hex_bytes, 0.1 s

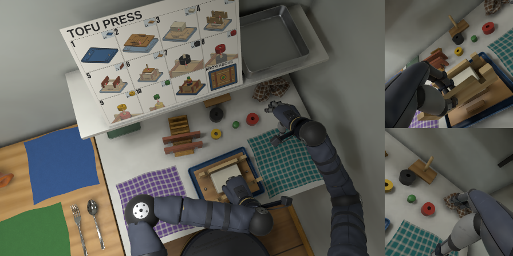R 303 1005 328, 0 100 0, -33 0 94, 96, tips 15 -12 123, 21 106 124, 4 106 125, -13 107 122, -28 104 102. L 159 1017 96, 0 100 0, 38 0 -93, 7, tips 16 -33 125, 24 -56 125, 6 -54 125, -10 -43 56, -22 -42 51. Base. Camera 1180, 1 96 30, 100 -1 0

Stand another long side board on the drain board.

8008008008008008000008008008008008008008008008008008008008008008007FD80285F8077FC803FFF800800800800800800800800800800800800800800800800800800
